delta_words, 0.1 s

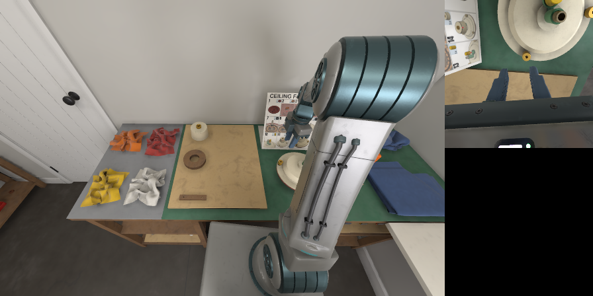R 287 518 467, 0 100 0, 16 0 -99, 32. Base. Camera 716, 0 77 64, 100 0 0

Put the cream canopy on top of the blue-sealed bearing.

R left 44 down 5 away 20 ccw 3 open 5 B500500500
